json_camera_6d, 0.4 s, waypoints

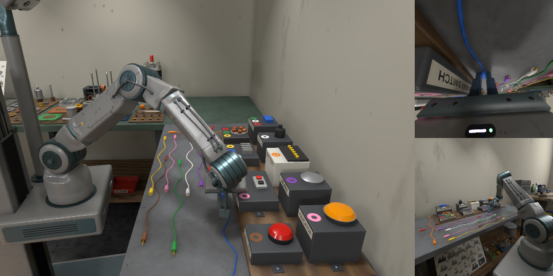R 47 162 884, -1 39 92, -100 1 -2, 10. Camera 495, 0 -93 -37
{"arm": {"position": [0.047, 0.162, 0.884], "rotation": [0.020, 0.920, -0.392, -1.000, 0.013, -0.021], "gripper": 0.010}}

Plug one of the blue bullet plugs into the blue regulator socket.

{"arm": {"position": [0.042, 0.127, 0.880], "rotation": [0.077, 0.873, -0.482, -0.995, 0.038, -0.090], "gripper": 0.000}}
